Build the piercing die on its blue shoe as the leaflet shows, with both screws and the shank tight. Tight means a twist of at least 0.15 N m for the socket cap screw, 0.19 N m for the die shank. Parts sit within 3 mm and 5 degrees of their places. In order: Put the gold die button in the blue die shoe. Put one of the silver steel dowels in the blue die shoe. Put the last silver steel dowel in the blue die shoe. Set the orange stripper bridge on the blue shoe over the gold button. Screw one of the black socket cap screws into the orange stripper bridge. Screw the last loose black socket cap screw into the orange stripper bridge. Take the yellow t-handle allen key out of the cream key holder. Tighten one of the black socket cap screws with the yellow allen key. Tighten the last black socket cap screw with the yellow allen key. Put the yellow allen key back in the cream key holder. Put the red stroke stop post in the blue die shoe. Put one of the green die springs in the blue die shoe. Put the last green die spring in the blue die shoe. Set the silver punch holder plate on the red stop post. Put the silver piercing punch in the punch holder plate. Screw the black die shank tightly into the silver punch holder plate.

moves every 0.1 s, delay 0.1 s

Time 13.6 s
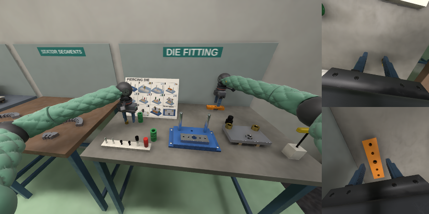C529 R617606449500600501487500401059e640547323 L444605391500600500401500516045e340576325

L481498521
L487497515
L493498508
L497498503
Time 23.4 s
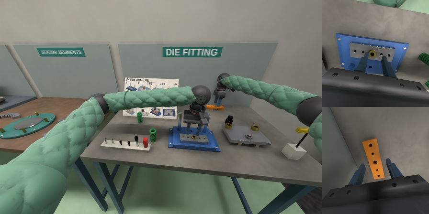C529 R617606449500600500488500401059e639547323 L538597351500600500402500522037e415562368

L445496498500524500500e447503487
Re489507508 L444497498500525500500
L445497498500524501500
L446495498500524501500
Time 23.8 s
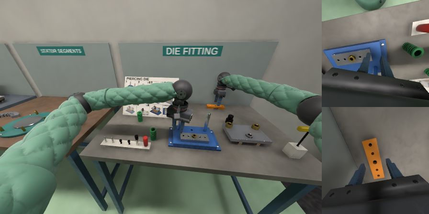C529 R617605449500600500488500401059e640547323 L516593351500600500415500553028e394559362

L446498498499524501500
R499499499 L445496499499525500500
L445497498500524500500
L444497498500524500500
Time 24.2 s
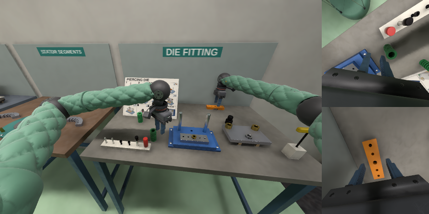C529 R617606449500600500488500401059e640547323 L491592350500600500443500582028e365562348

L446496498500524501500
L447497498500524501500
L446497498500525501500
L447497498500524500500
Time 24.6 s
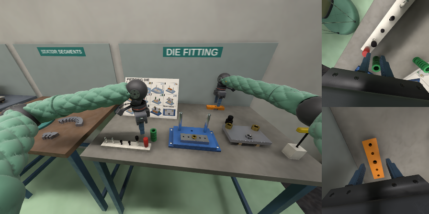C529 R617606449500600500488500401059e640547323 L471592350500600500471500596028e349562335

L445496498500524500500e457496452
L447497498500524501500
L451497498500523501500
L457499498500520501500
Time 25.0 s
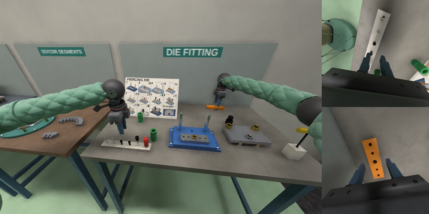C529 R617606450500600500488500401059e640547324 L448591350500600500506500600028e330561314

L470508499500514500500
L485516499500508500500
L495516499
L500511499
